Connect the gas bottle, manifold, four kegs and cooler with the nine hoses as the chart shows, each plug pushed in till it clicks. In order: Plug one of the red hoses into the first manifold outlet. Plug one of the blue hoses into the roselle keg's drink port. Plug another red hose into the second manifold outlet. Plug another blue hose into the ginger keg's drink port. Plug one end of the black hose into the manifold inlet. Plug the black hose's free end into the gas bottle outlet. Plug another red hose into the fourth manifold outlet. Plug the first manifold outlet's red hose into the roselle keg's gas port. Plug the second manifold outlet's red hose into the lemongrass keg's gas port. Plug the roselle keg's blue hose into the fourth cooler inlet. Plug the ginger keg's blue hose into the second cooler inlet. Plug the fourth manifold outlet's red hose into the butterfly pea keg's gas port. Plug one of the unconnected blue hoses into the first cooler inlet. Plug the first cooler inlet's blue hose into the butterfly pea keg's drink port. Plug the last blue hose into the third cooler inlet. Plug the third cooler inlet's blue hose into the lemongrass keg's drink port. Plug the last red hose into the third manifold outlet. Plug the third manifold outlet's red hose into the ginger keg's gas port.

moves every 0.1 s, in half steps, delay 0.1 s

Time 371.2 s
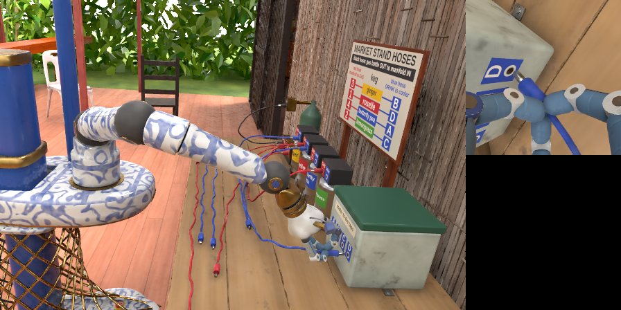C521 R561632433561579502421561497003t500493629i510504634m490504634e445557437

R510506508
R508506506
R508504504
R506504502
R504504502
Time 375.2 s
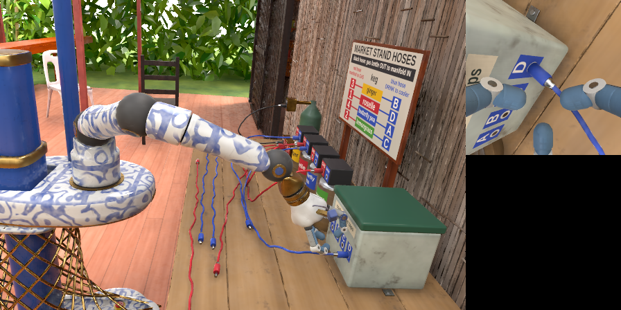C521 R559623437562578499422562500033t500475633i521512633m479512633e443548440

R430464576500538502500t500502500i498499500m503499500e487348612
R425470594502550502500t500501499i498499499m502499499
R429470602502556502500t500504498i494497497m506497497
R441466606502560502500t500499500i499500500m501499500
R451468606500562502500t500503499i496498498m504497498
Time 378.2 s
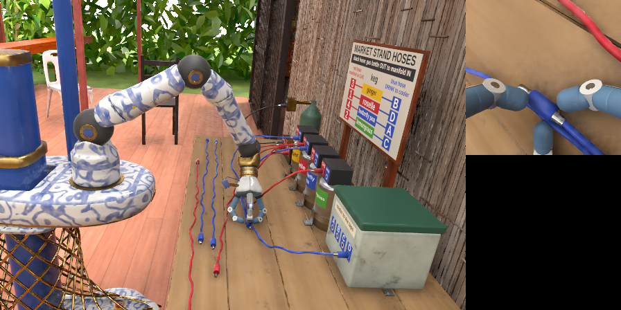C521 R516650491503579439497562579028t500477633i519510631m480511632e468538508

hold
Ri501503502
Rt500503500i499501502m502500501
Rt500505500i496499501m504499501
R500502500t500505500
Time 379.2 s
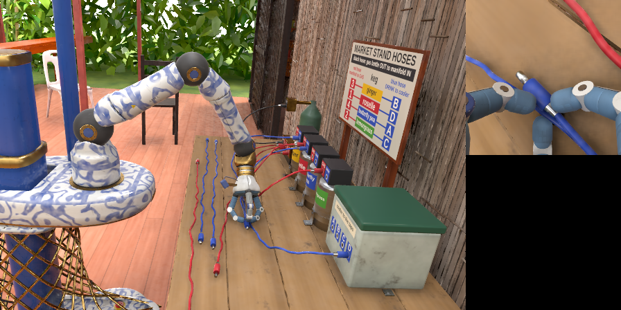C521 R515650492507579439491561579016t500484633i515507633m485508634e467536509

Rm507497498
Rt500501500i498500499m503499498
Rt500504498i493498497m506497495
hold
R500502500
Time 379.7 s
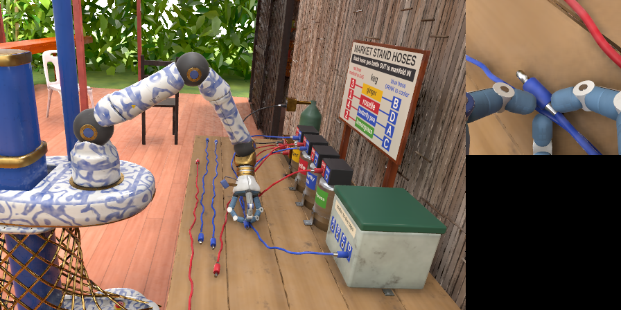C521 R515650492507579439491561578014t500485632i515507633m487506634e467536509

hold
R500504500i494498496
hold
hold
hold
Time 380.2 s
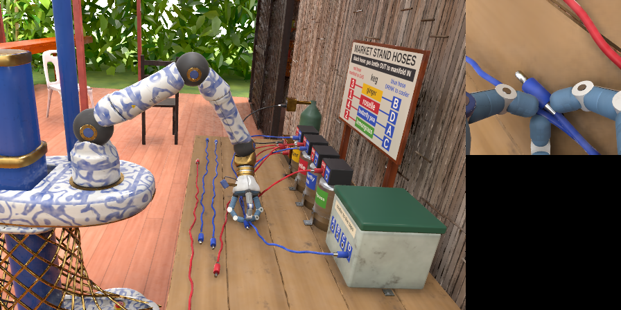C521 R515650492507579439491561578011t500487631i515507633m489503631e467536509

R500504498
hold
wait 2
R498488494500502500500
R492472484
R487468466500504500500t500502500i493498497m505500498
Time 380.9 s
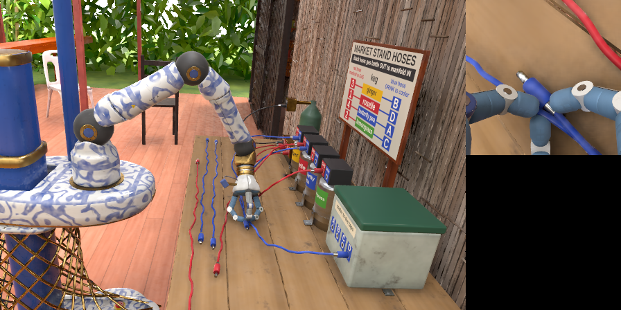C521 R515649491506579439492561579011t500487631i515507633m489503631e467536508

R484476446500508500500t500502499i493497496m506500497
R486490430500510500500m505499498
R486500424500510500500i497499499
R486512434500508500500t500502500
R490522450500506500500
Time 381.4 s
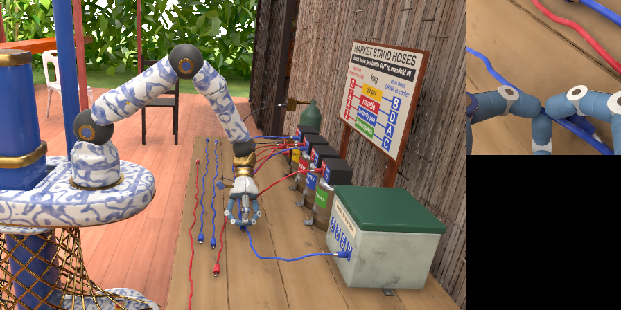C521 R511646476502579439498561579005t500489630i510505630m491504631e463530502

R495526472t500498501i500501500m501501499
R498522488500502500500t500492501i505504501m494505500
R500512498t500489502i509506502m490507501
Rt500491501i509505502
hold
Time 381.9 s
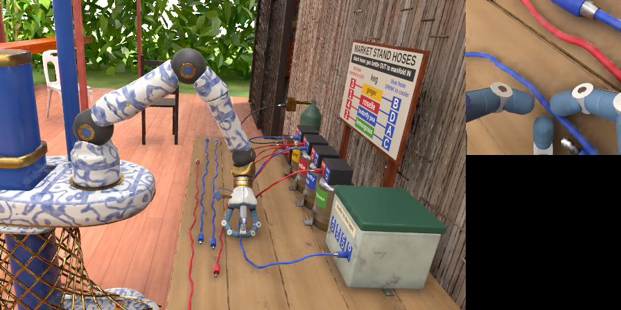C521 R510650470500579439500561579022t500480632i516508631m484509632e465533499

Ri505504501m497502501
Ri504503501m498502501
Ri503504502
Rm498502501
hold
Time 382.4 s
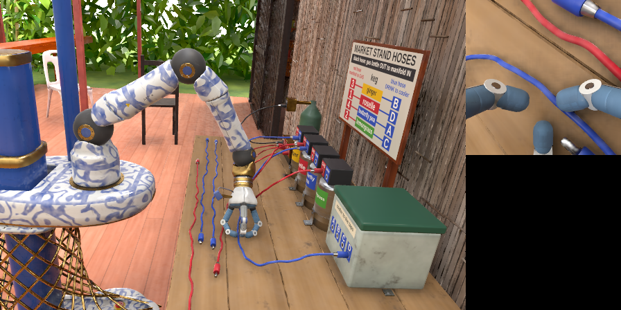C521 R510650470500579439500561579027t500478632i519510632m481511633e465533499

hold
R500494502t500499500i503504501m498502500
R500484502
R504478514500496500500m499500500
R507480528500492500500i499499500m500499500
R507490538498490500500i498498499m501499500
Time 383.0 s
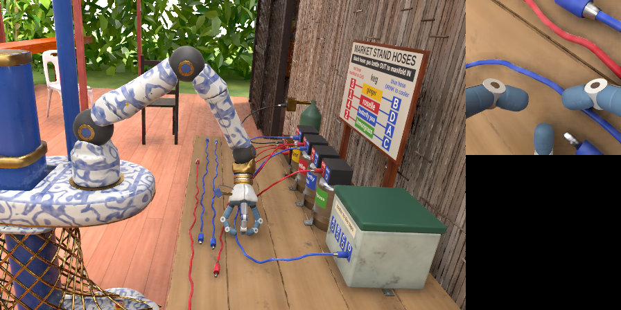C521 R510647472502579439498561579033t500477632i522514633m479512633e464531500

R507500542498490500500
R505506538500490500500
R503508528
R512506516500496500500
R524502507
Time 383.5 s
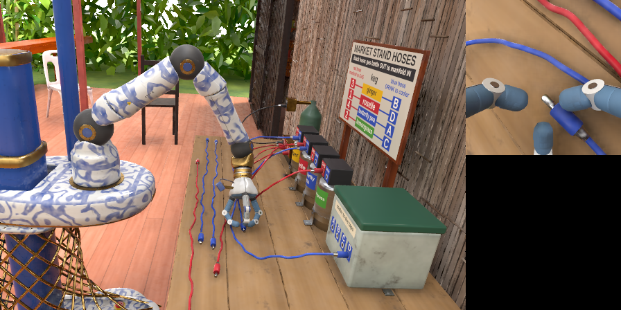C521 R512648481506579439492561579030t500477632i520512632m480511633e464532504

R530500503500500500500
R534500503
R534500503
R532500503
R522506501
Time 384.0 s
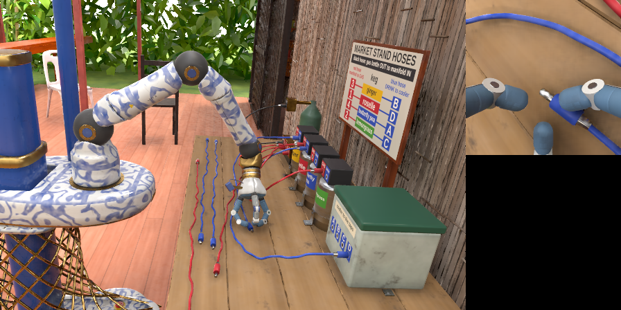C521 R520648482506579439492561579030t500477632i520512632m480511633e468536504

R510512500
R502514500
R502510500
R500506500
hold
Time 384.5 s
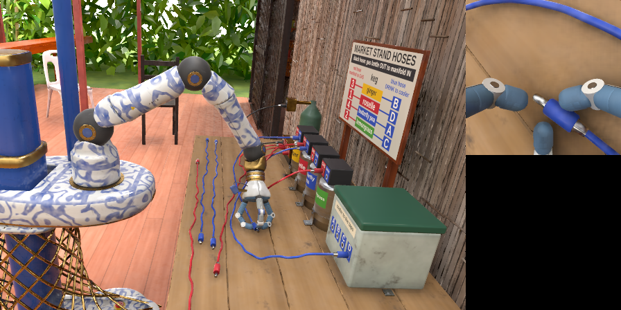C521 R523650483506579439492561578030t500477632i520511632m480511633e469539504

hold
R494502512500492500500
R489502524500482500500i500501501
R483504531500478498500i500502501e490484510
R485504528500480498500m500502500
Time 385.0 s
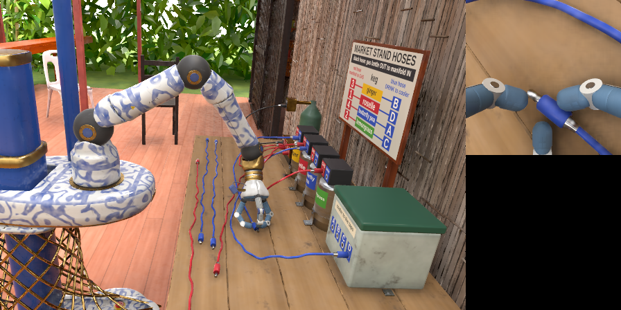C521 R521650486511579440485561578029t500477632i520510632m480511633e467536506

R491504518500488500500i500503501
Ri501504502
Ri501505502
Rt500503500i498502501m502500500
R498504502t500505500i496500500m504499500
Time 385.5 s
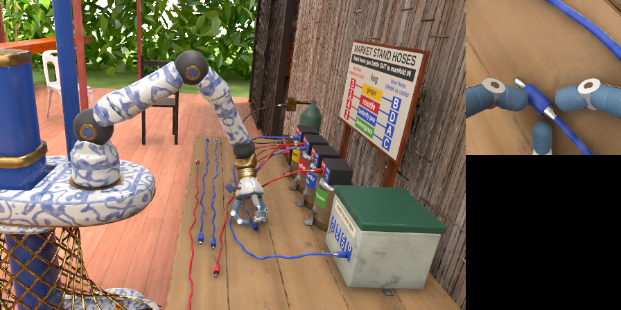C521 R520650489516579441480561577028t500477632i519509632m480510632e467535506

Ri495499500
Rt500504500m504499500
Rt500503500i495500500m504499500
Rt500503500i495500500m504499500
Rt500504500i496499500m504499500
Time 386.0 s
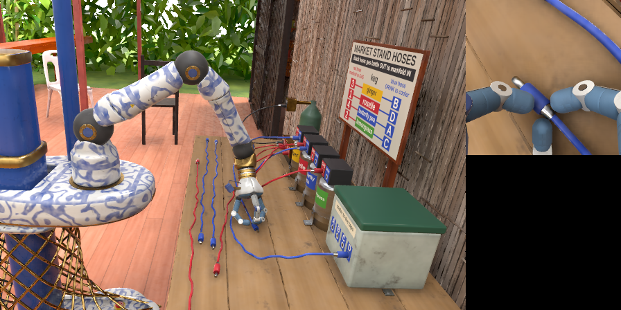C521 R520651489516579441480561577018t500483632i515507632m484508632e467535507

Rt500499500i496499500m504498500
Ri496498500m504498500
Ri496498500m504498500
Ri500501500m500501500
Rt500504498i496499497m504498497
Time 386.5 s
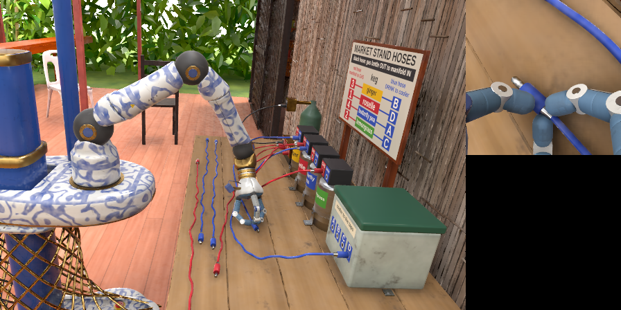C521 R520651489516579441480561577011t500483632i510505632m488506632e467535507

R500502498t500505498i495498496m505498496
Ri494498496m506497496
R500504498
hold
Rt500502500m506498497
R500506500i495498497m505498497
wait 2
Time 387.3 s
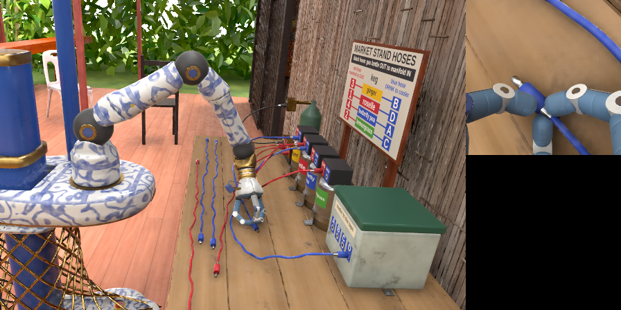C521 R520651489516579441480561576010t500485631i510504632m489505632e467535507

R498492502
R498476504
R498458508i494499496m506499497
R496444508500496500500i493498496
R500432502500480500500t500503499i493497496m507497496
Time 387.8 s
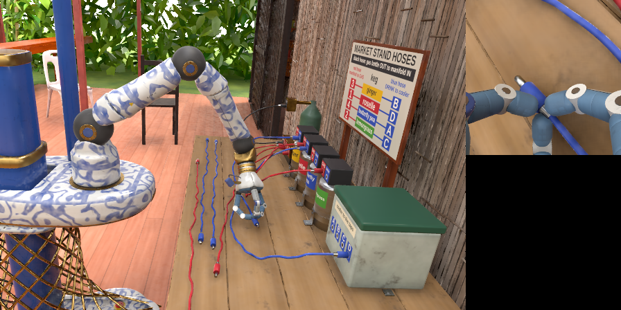C521 R520643491517579441479561576009t500486631i510504632m489505632e463530506

R508426490500464500500t500504498i492497495m508497495
R523442465500450500500t500504498i491496494m509496495
R538464439498442500500t500504498i490496493m510496494
R544478427498438498500t500504498m510495493
R542482429500438498500t500505498i488495492m511495492
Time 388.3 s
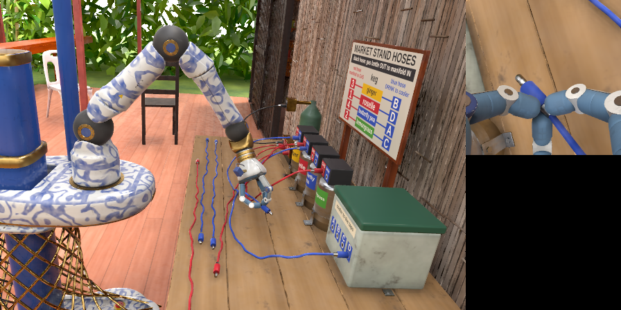C521 R526631482538579452451562562007t500488630i510504633m489505633e453519500

R540484431500438500500i488494491m512494491
R542484429500440500500t500504499i487495491m513495491
R544482427500438498500i487495491
R546482427500438498500
R554488424500438500500
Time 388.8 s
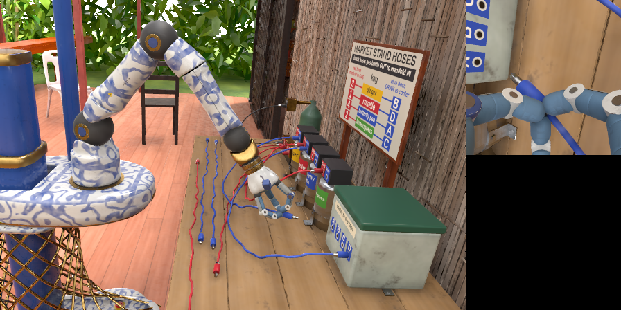C521 R538627465558579479426562527003t500492628i509503633m489503633e448516487

R562496428500442500500t500503500
R560510444500458498500
R555520462500476498500
R545524481502490498500
R534522495i486494489m514494490
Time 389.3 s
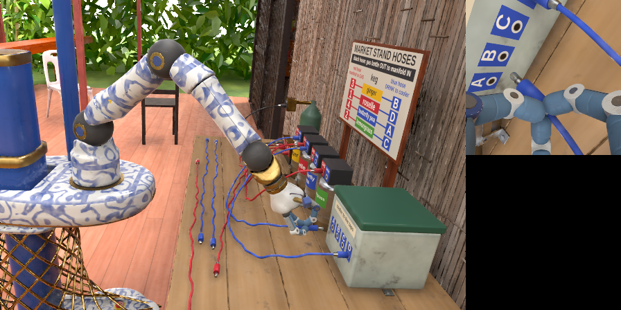C521 R552629451561579502421561497003t500493628i509503633m489504633e455527475

R516514498500500498500
R506504500
hold
hold
R512504504
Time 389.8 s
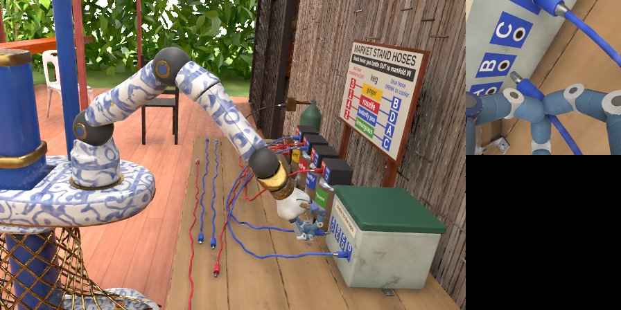C521 R556631451562579502421562497003t500493628i509503634m490503634e458531474

R522508509
R524510509
R520508507
R516506506
R512506506
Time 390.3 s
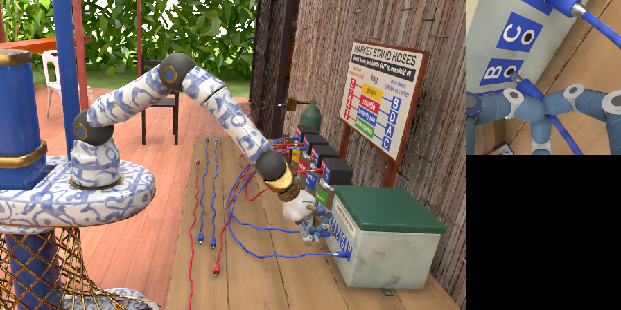C521 R561633453562579502421562497003t500493628i509503634m490504634e461534476

R508506504
R506504504
R506504504
R506504502
R506500500
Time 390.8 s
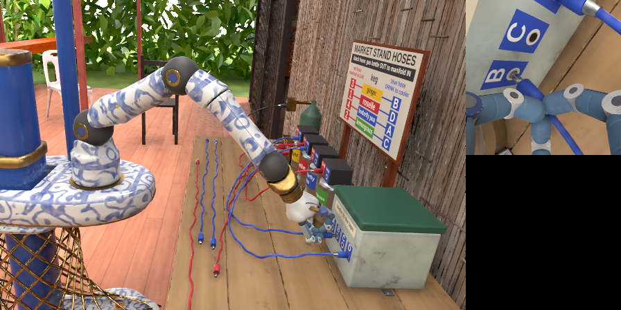C521 R563635454562579502421562497003t500493628i509503634m490504634e464537477

R504498498
hold
R502498498
hold
hold
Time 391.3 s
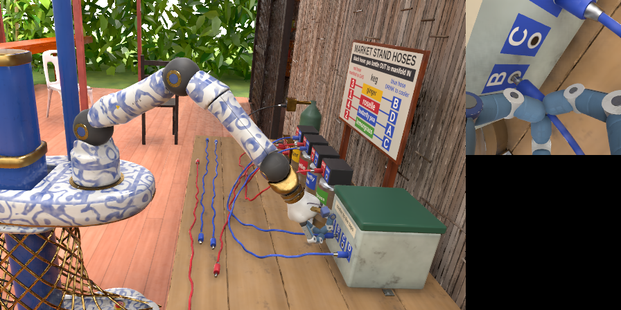C521 R563634453562579502421562497003t500493628i509503634m490504634e464537477

hold
R506500502
R510498502
R516498502
R518498501
R518500501
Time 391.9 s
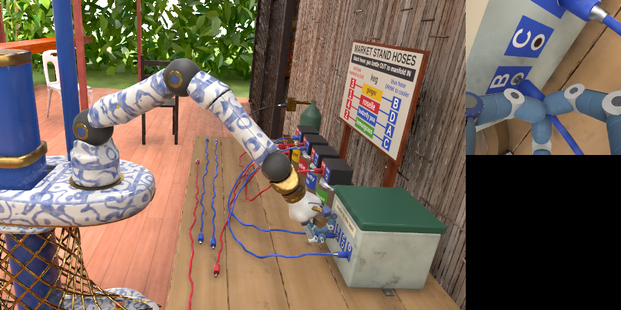C521 R565634454562579502421562497002t500493628i509504634m490504634e465539478

R520498501
R522500501t500502499
R524500501
R520500501
R518498501
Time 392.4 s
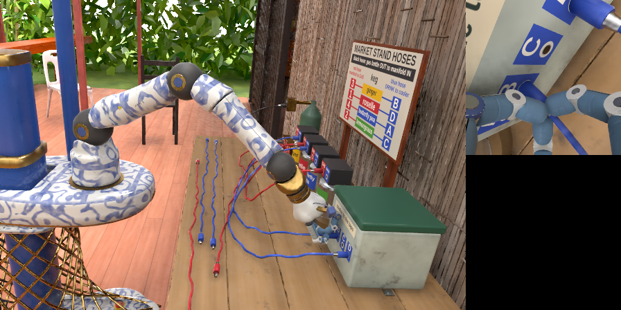C521 R567634454561579502421561497003t500495628i509506633m489506633e467540479

R518500501t500501500
hold
hold
R508500500t500499501i488492491m512492491
R498500500t500492503i497497495m504497495
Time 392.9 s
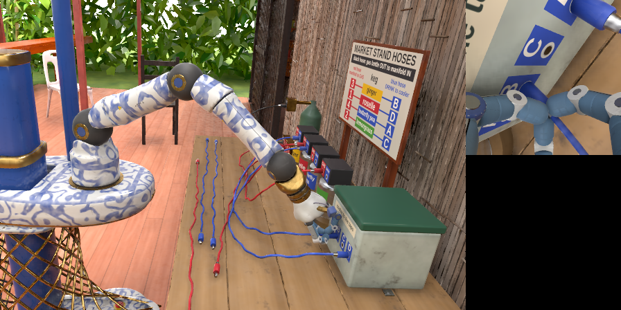C521 R567634454561579502421561497003t500495628i509506633m489507633e467540479

R496500500t500483506i507504499m494503499
R494500500t500482505i511507500m490506500
R492500500t500483504i512508500m489507500
R494498500t500490502i507504500m493505500
R494498500t500493502i503501500m497502500
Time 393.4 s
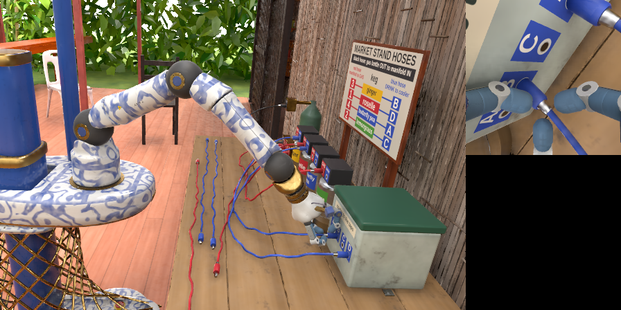C521 R566634454562578502422562497026t500479632i518511632m482510632e465539478

R494496500
R494492500
R492486500t500498500
R488474498t500500499
R482462499t500502499
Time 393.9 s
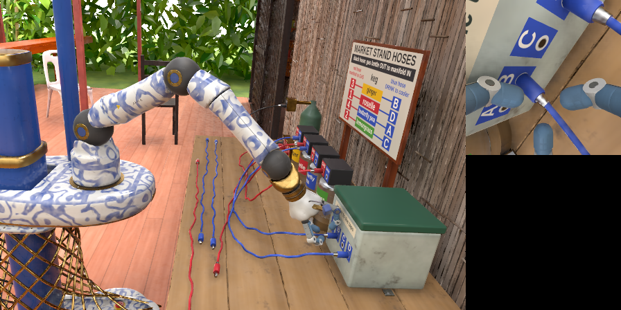C521 R564632454562579502422562497035t500473634i521512632m479512632e463535479

R466458495500506502500t500503499
R446464492500516502500
R428478490500534500500
R418496489500550500500t500502500i498499500m502499500
R416508489500558502500t500501499i498499499m502499499
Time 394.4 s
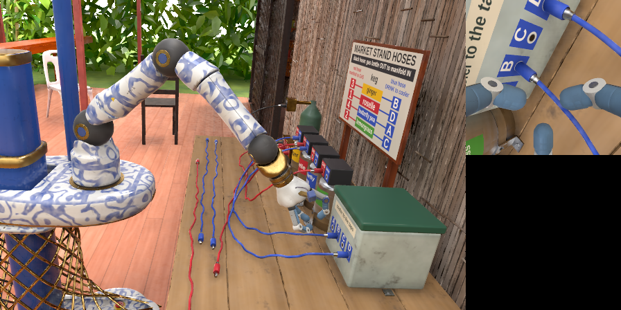C521 R553624452562578494422562507033t500475633i521512632m479512632e455525482

R422516490500560502500t500503498i495497497m505497497
R426520490500560502500t500500501i499500500m500500501
R428522490500560504500t500502500i496498499m503498499
R428522490500560504500t500500501i500501502m500500502
R434514492498558502500t500502499i498499500m502499499
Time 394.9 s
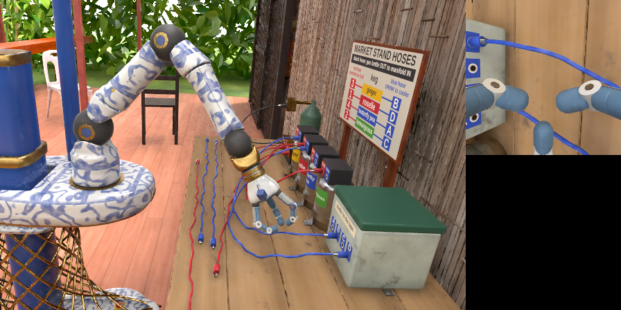C521 R532627448550579465436561547027t500477632i518510631m481511632e453519501

R440510490498554500500t500505498i495497497m506497497
R448508490496548502500t500501501i501500501m500500501e527612649
R448514486496544504500e533668651
R464510491498532502500e530726639
R490500502t500499500m498501501e515692592
